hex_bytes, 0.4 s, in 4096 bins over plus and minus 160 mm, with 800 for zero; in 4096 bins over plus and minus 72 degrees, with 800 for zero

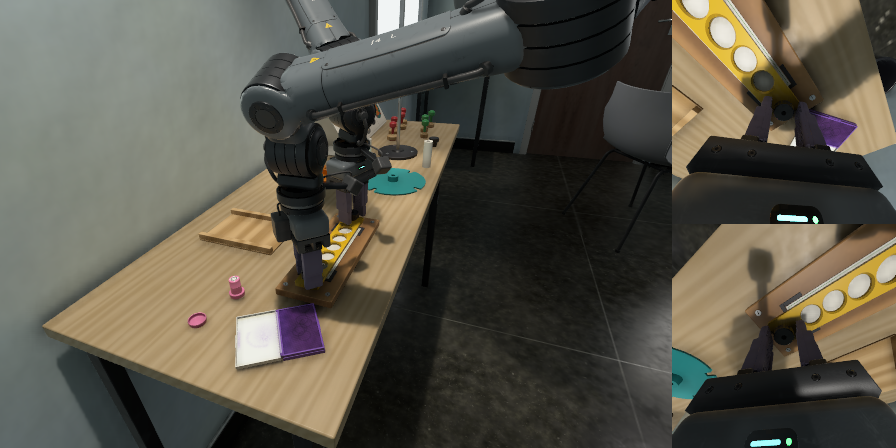R 20 370 671, 0 100 0, -70 0 -72, 34. L -58 370 477, 0 100 0, 36 0 -93, 34. Base. Camera 408, -2 51 86, 100 4 0

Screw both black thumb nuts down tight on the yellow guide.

7FA7F98008048067BFCDA7FE7F87FF8037FE7C2CD9800800800
